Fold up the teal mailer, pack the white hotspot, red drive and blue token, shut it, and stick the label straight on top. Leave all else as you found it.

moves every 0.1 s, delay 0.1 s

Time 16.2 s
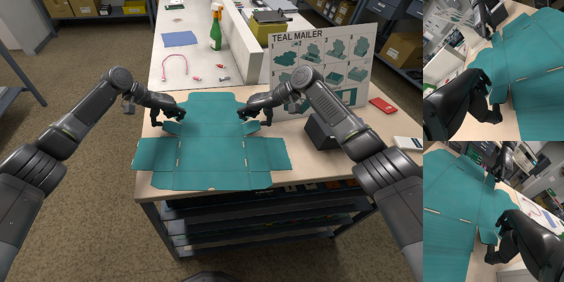C550 R538628380491600503405491530027t517519606i516577607m506544574r490540566l478539560e588588301 L463628380509600503405510469027t516481606i516422608m506456574r490459566l479461560e412586300 E500548

R508520499502500505500t500498500 L492520499502500495500t500502500
R494515498501501503500t498497501 L506515498t499504502
R485503499 L515503499t498504502
R482490499500500499500t499498501 L518490500500500501500
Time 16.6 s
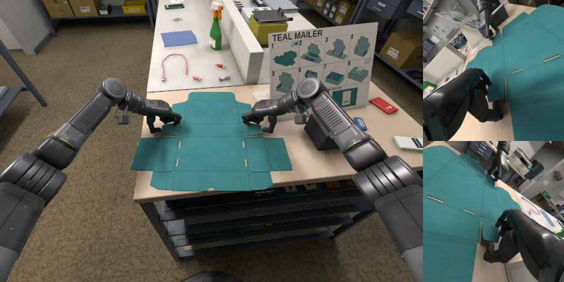C550 R539635380485599504406485530028t517518606i516577607m506544574r490540566l478539560e587592299 L461635379514599505406515469028t517482606i516422608m506456574r490459566l479461560e412590298 E500548

R480482499500500497500 L520482499499500502500
R475479499499500496500 L525478499499499503500t500497499
R471482500498502496500 L529481499498498504500
R468487500498504498500t502506498 L533486500498496503500t502494498
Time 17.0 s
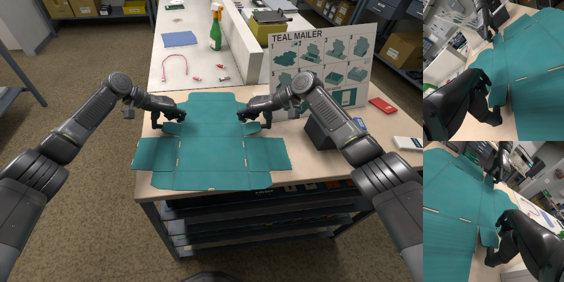C550 R534627381491599504406490531033t514512608i516577607m506544574r490540566l478539560e585588303 L466628381510599504406511467034t513488608i516422608m506456574r490459566l479461560e414586302 E500548

R471492502499508498500t502504498 L530492502499493502500t503495498m500500501
R476491502500511499500t501503499 L526491503500489501500e505497503
R475494500500513500500 L526495500500487500500e504499502
R478501501500516500500 L524502500500484500500
